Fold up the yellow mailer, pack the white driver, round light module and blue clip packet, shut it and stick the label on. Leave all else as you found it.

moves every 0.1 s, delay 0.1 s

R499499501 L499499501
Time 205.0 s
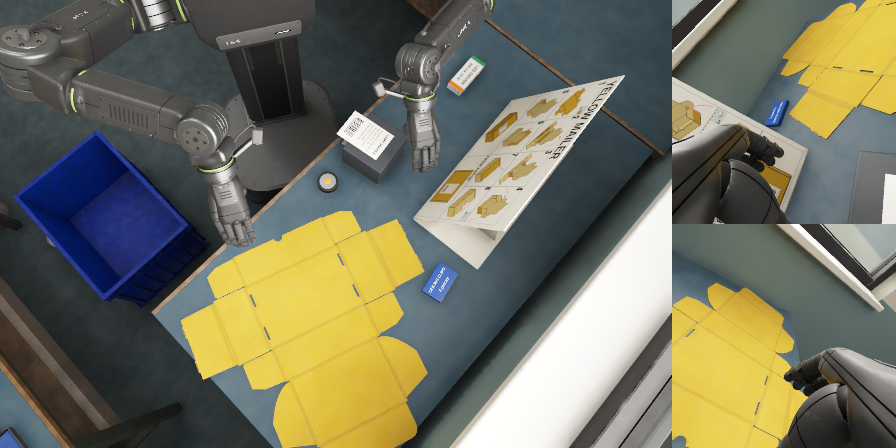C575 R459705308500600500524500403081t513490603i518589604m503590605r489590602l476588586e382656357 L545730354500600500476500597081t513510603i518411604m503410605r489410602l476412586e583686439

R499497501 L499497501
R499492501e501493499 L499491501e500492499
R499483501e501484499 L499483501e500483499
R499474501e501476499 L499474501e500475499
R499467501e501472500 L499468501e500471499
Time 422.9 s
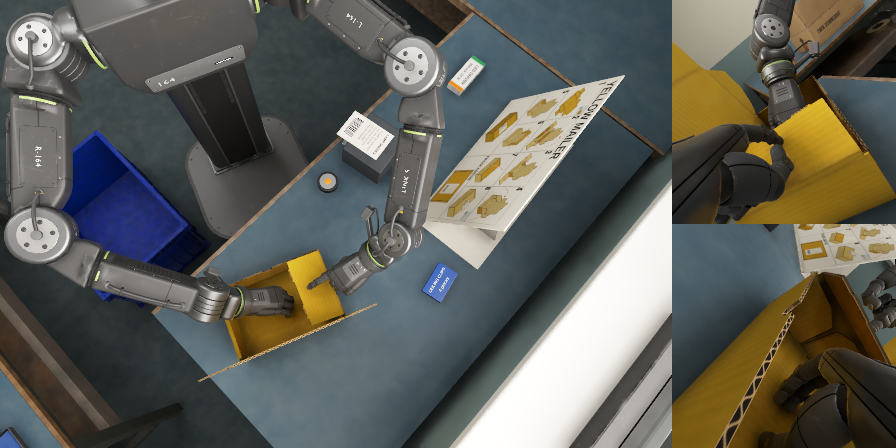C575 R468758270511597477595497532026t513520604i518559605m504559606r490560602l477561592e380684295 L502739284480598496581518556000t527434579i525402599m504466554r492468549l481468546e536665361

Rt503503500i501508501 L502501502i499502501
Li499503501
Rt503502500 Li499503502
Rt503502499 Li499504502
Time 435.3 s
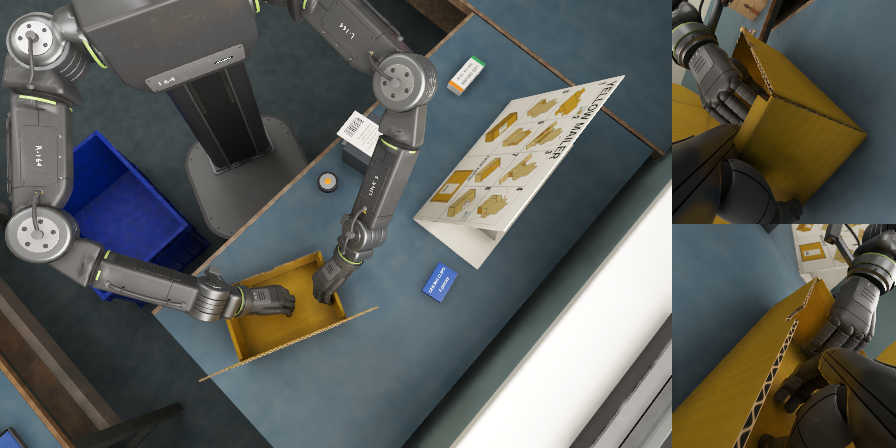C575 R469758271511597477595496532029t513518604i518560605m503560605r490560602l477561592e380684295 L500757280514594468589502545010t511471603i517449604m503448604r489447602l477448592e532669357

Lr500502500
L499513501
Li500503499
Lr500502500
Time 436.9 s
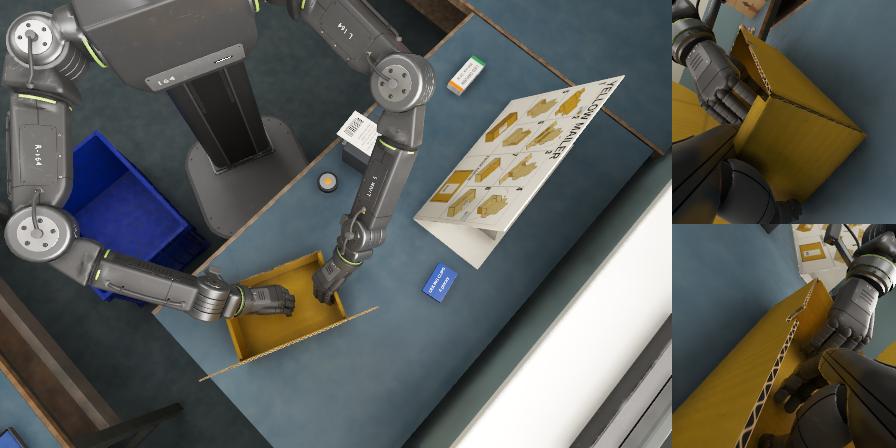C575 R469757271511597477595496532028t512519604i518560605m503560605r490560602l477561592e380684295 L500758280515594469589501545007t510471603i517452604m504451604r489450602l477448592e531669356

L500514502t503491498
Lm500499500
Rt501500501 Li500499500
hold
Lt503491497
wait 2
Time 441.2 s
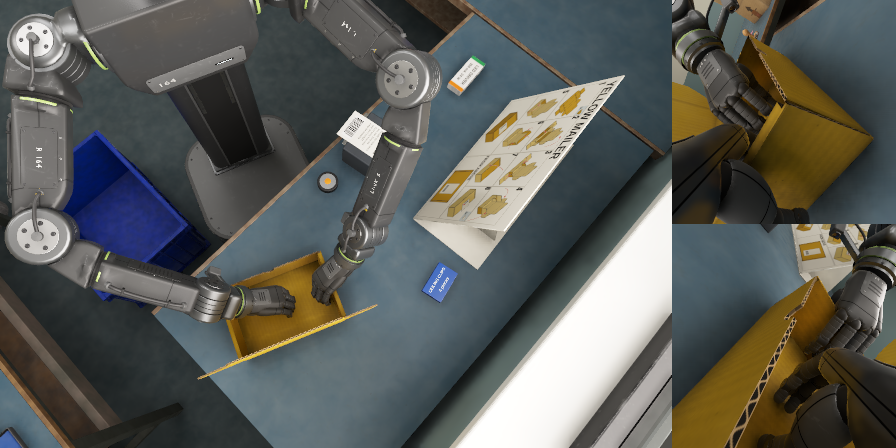C575 R469758271511597478595496532029t512518605i518560605m503560605r490560602l477561592e380684295 L500755280513594467590503544026t512480605i518442605m504442605r490441602l477439592e533666358

L499500501
L498499501
L497499501
hold
Rt500501500
hold
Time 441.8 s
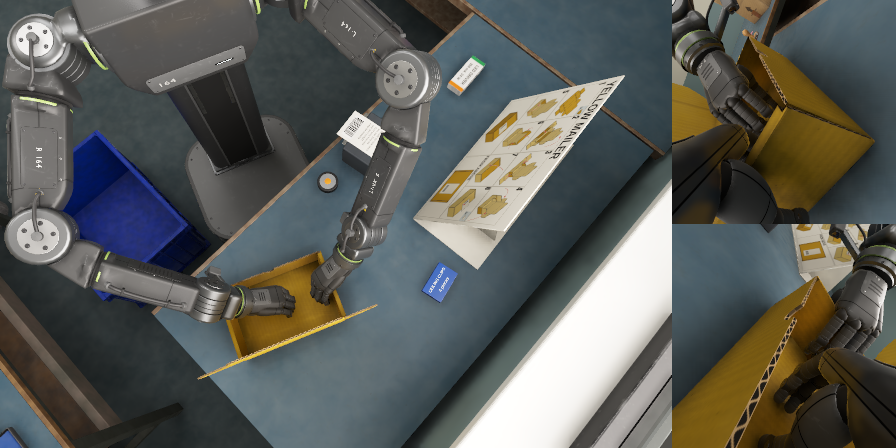C575 R469758271511597478595496532029t512518605i518560605m503560605r490560602l477561592e380684295 L499755280513594467590503544025t512480605i518442605m504442605r490441602l477439592e533666357

hold
R500479501t500494500i500506500m500506500r500506500l500506500 L500477501t500505500i500495500m499494500r500495500l500495500
R500457501t500493500 L500455501t500511500i500489500m499489500r500489500l500489500
R500438501t500494500e489464494 L502436502t500516500i500484500m500484500r500486500l500485499
R497435502t500498500e489463495 L505434506t500518500i500482500m500483500r500483500l500484497
R491438500501502499500e485466497 L519444515500499500500t500517500i500485500m500484500r500483500l500487496
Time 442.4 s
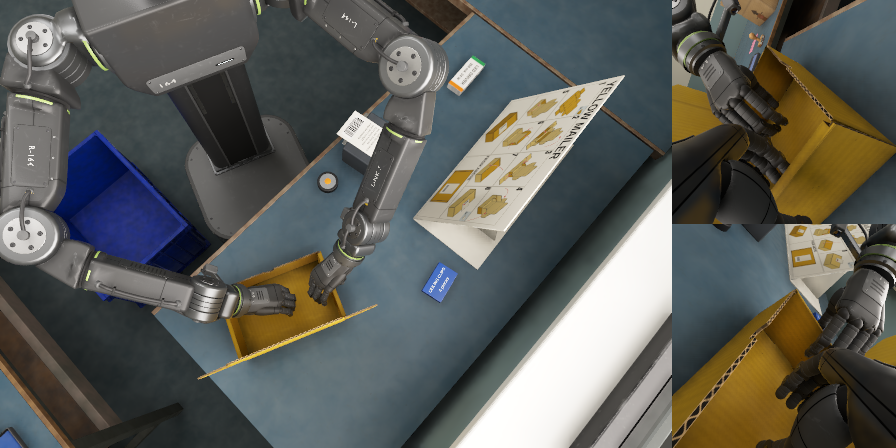C575 R469747270511597477595496531040t512513605i518565605m503565606r490565602l477567592e377677293 L499743280513593467590503544045t512489605i518432606m503432605r490432602l477429592e533656359

R483445497502505498500 L533459524501497501500i500490500m500489500r500489500
R473460494505510497500 L545477533501491502500r500494500l500496498
R465474492507514495500 L549490538501484503500
R460486491509517494500 L546498543501480503500e525494546
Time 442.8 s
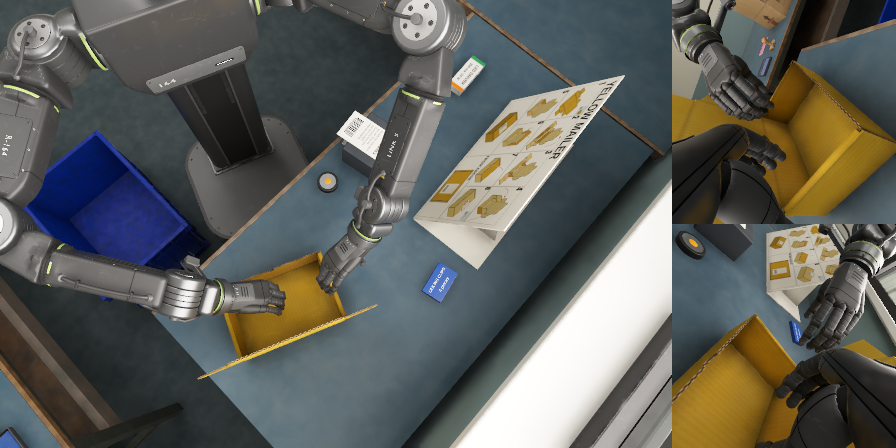C575 R464728270512597478596494527040t512513605i518566605m503566606r490566602l477567592e369667293 L508728287514594468588503547077t512506605i518416606m503416605r490416602l477416588e539644369

R458492490509518493500 L541501546502478503500e526502551
R460495490509517493500 L533501547502479503500e526509555
R462497491508516494500 L527502547501480503500e523515556
R464497492507515495500 L523501546501481503500e520518559
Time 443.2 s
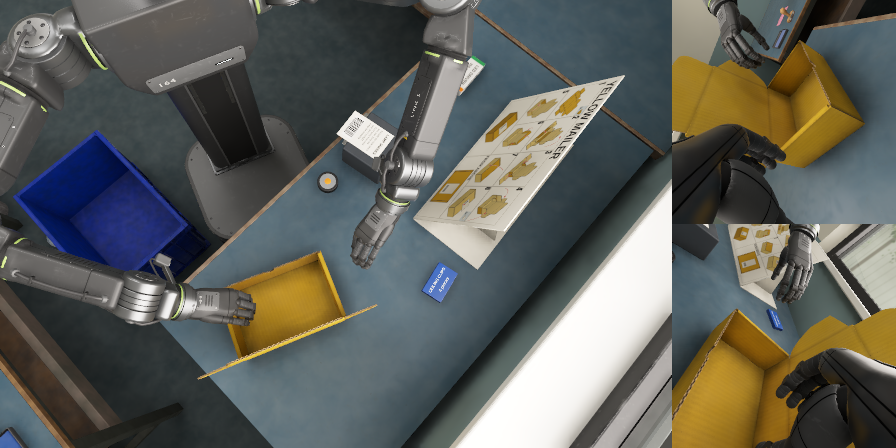C575 R451724266516598485599484506040t512513605i518566605m503566606r490566602l477567592e355666297 L523728301518595473574505567078t512506605i518416606m503415605r490415602l477416588e547643386

R465497492507515495500 L520502545500481503500e518530564
R465497492507515495500 L518502544501482503500e515550570
R471497494506513495500 L516502537500484502500e509554563
R479498496504509497500 L515501528501488501500
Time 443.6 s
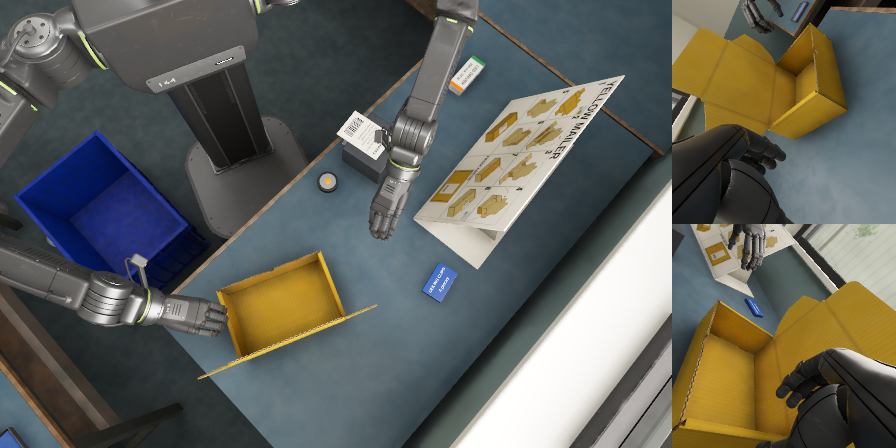C575 R439723264521597490597478487040t512513605i518566605m503566606r490566602l477567592e344666302 L530728316519595477558508581078t512506605i518416606m503415605r490415602l477416588e554652407

R486499497503506498500 L511500520500492501500
R489499497502504498500 L507500514501494501500
R490499497502504498500 L505500513500495501500
R490498498502504498500 L505500513500495501500
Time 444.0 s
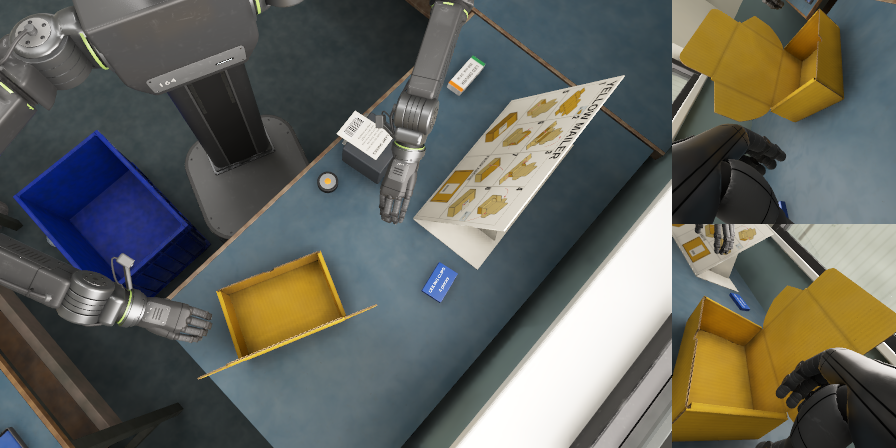C575 R433723262523597492594476477040t512513605i518566605m503566606r490566602l477567592e339667305 L534728324520596480548508587078t512506605i518416606m503415605r490415602l477416588e555663421

R490498499502505499500 L506500514500495500500e496515518
R490499499502505499500 L505500514500495500500e496517518
R490499499502504499500 L506501514500494500500
R489499498502504498500e494499505 L507500515500494500500e496512517
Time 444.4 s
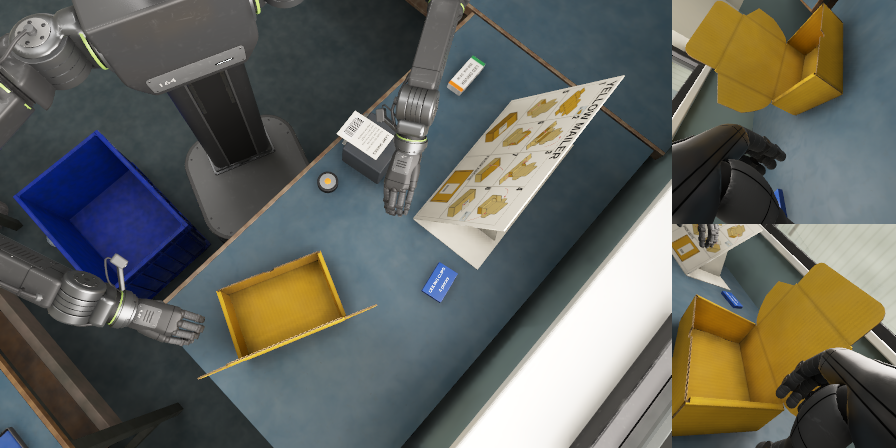C575 R430722261525597493592475472040t512513605i518566605m503566606r490566602l477567592e336667307 L536728328520596481543508590078t512506605i518416606m503415605r490415602l477416588e554669427

R488499498502505498500 L507500515500493500500
R488497497502505498500 L506499516500493501500
R487500498502505498500 L507503518500492501500
R487498498502505498500e491509507 L507500517500492500500e497493513
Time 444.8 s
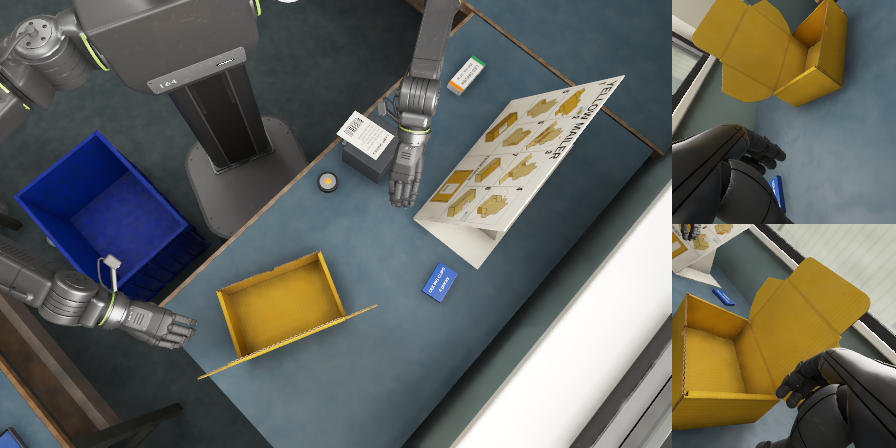C575 R426722260526596494590473466040t512513605i518566605m503566606r490566602l477567592e334668309 L539729333520596483537508592078t512506605i518416606m503415605r490415602l477416588e552673433

R487497498502505498500e492497505 L507499516500492500500e497482510
R488497498503505498500e496487504 L507499516500491499500e497475509
R482499497504508497500e493484506 L509501523500487500500e493478517
R472499494506512496500 L515503536500481500500
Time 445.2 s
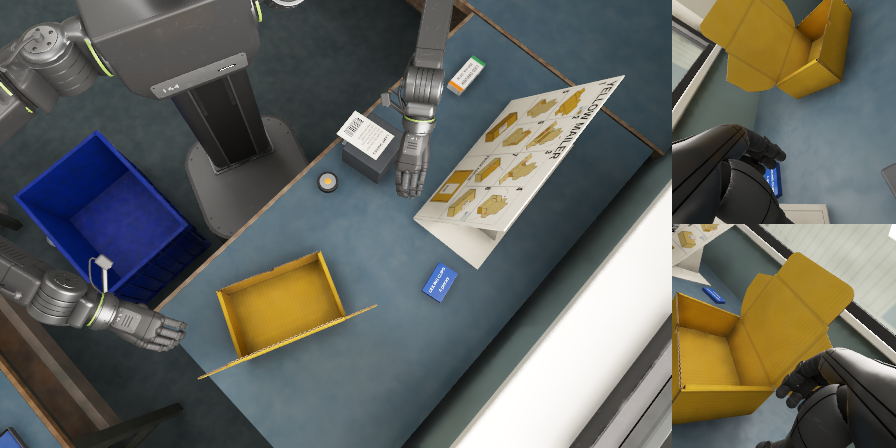C575 R422721260528596496587472460040t512513605i518566605m503566606r490566602l477567592e331669312 L542728339519597485532509594078t512506605i518416606m503415605r490415602l477416588e550670439

R469498494506513496500 L520505549500475501500e452586555
R478498496504509497500 L520507557500471502500e413661541
L515509558499471506500
R498499500 L512510554498473508500
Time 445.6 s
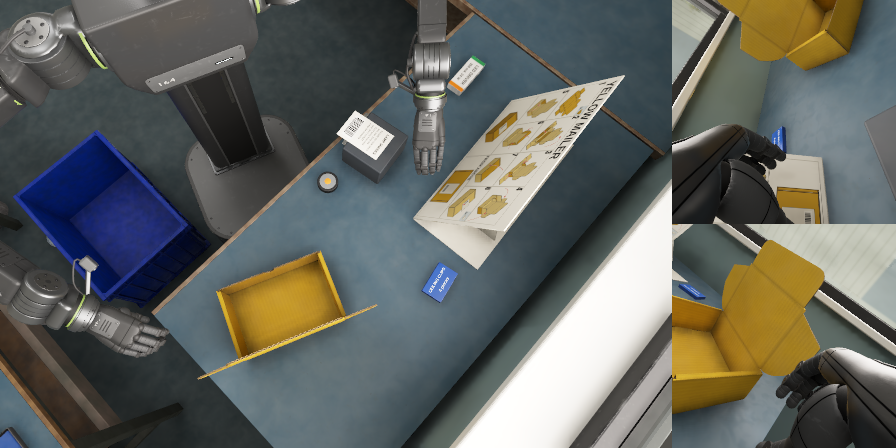C575 R414721258532595498580471448040t512513605i518566605m503566606r490566602l477567592e326667316 L553727354525596491513506599078t512506605i518416606m503415605r490415602l477416587e541679455

L515508552499475508500
L524504556502476504500e458518518
L528502561502475504500e464507520
L529502562502476503500e468504517
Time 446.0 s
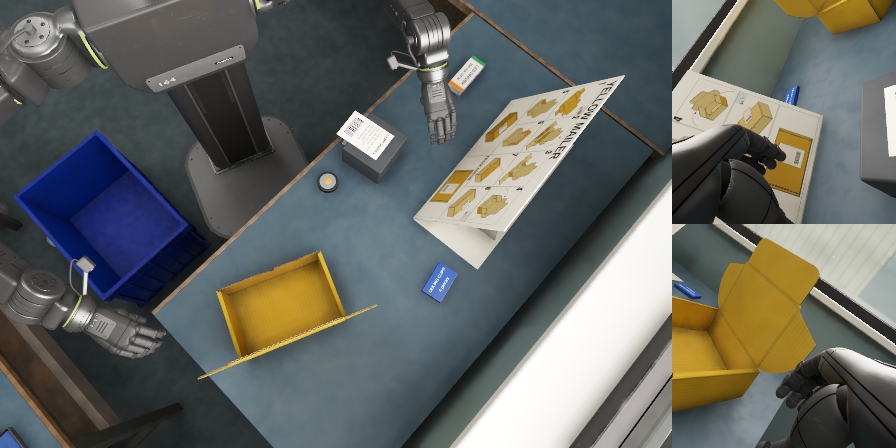C575 R413721257533595498580471447040t512513605i518566605m503566606r490566602l477567592e326667316 L558730371518598495482508598078t512506605i518416606m503415605r490415602l477416587e517709461

L529502562502476503500e473501515
L529502561502476503500e477500513
L529501561502476503500e481498511
L529501562502476503500e489468528
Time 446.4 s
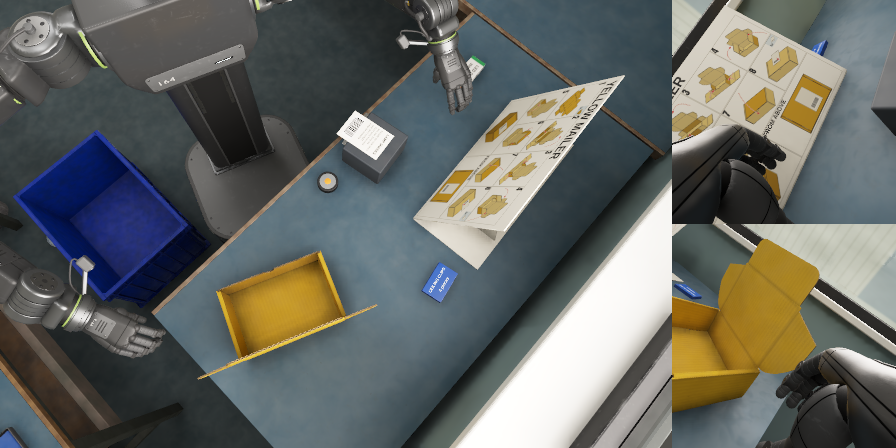C575 R413721258533595498580471447040t512513605i518566605m503566606r490566602l477567592e326667316 L567731391514599501456506590078t512506605i518416606m503415605r490415602l477416587e507711466

L530504560502476503500e491476521
L532509557502476503500e494489510
L533522546502479503500e496509495
L533537532502485502500e504505495
